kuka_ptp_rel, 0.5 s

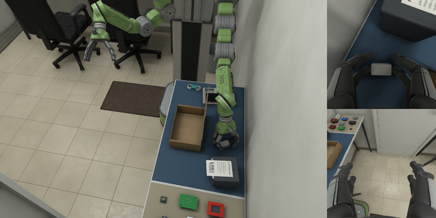R joints 43 -22 82 74 80 -124 99, 515 -399 289, 72 13 -68, 18 -98 0, 126, tips 18 -74 147, 18 74 147, -18 74 147, -18 -74 147. L joints 7 42 17 33 148 83 -91, 743 315 33, 34 18 -92, 47 -88 0, 44, tips 19 31 147, 18 -30 146, -18 -33 147, -18 33 147. Torso joints 693. Base. Camera 1382 196 1091, -59 -18 -79, -24 97 -5

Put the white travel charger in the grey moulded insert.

R: PTP_REL {A1 0.12, A2 -0.15, A3 0.11, A4 0.11, A5 0.17, A6 -0.10, A7 0.03}
L: PTP_REL {A1 0.18, A2 -12.37, A3 13.43, A4 9.54, A5 -4.40, A6 13.27, A7 -8.03}
L: GRIP(46.6)
L: SET_middle({middle_x 0.0, middle_y 0.9, middle_z -0.5})
L: SET_ring({ring_x 0.0, ring_y -1.8, ring_z -1.0})
